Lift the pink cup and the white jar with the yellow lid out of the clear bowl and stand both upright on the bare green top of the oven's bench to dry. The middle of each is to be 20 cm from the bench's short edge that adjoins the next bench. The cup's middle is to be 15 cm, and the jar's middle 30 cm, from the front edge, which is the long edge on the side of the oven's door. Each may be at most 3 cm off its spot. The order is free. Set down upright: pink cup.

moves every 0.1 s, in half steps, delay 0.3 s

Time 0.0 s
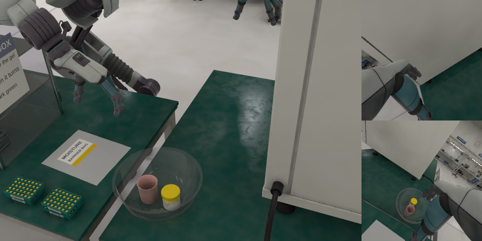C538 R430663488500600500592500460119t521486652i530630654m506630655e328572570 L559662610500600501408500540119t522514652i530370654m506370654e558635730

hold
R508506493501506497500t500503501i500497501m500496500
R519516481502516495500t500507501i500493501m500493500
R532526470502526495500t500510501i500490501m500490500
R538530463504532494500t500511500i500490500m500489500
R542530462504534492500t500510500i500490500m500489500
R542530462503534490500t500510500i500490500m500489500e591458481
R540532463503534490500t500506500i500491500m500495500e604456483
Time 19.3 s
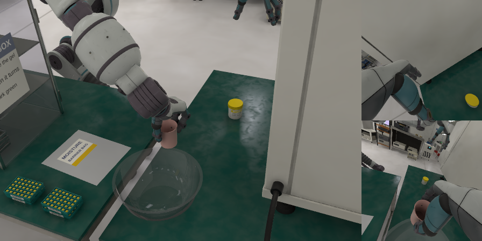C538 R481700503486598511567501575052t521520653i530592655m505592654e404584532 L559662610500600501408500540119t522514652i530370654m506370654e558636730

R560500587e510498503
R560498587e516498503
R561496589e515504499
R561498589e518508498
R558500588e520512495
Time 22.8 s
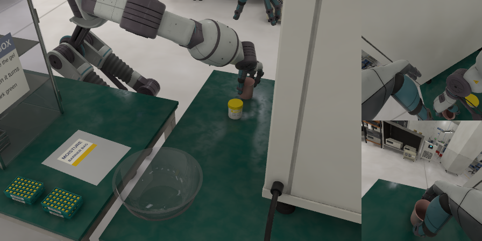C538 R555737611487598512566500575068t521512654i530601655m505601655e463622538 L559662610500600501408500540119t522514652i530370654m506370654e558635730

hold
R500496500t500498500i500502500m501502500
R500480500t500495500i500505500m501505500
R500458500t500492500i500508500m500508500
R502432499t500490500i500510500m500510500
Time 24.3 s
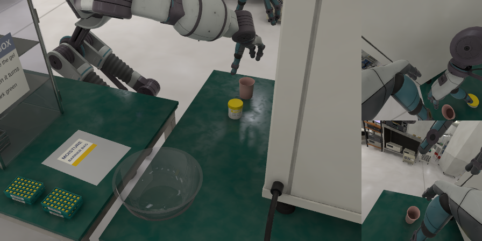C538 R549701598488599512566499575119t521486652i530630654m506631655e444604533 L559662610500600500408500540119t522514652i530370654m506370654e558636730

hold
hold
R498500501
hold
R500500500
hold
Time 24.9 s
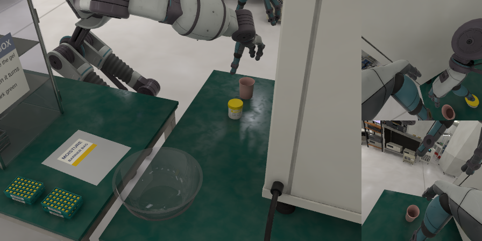C538 R549700597487598512566500575119t521486652i530630654m506631655e444604533 L559662610500600501408500540119t522514652i530370654m506370654e558636730

hold
hold
hold
hold
hold
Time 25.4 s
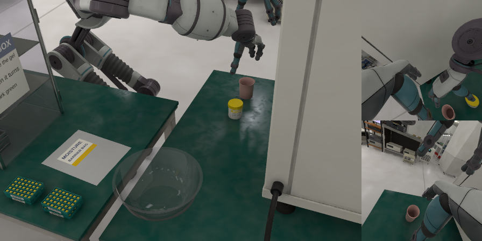C538 R549700597487598512566500575119t521486652i530630654m506631655e444604533 L559662610500600501408500540119t522514652i530370654m506370654e558636730

hold
hold
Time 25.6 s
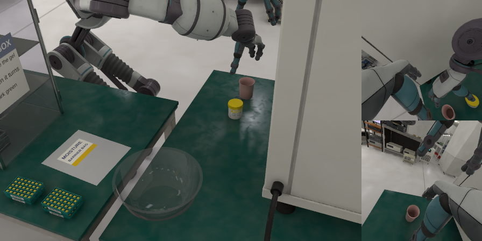C538 R549700597487598512566500575119t521486652i530630654m506631655e444604533 L559662610500600501408500540119t522514652i530370654m506370654e558636730

hold
hold
hold
hold
hold
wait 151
done
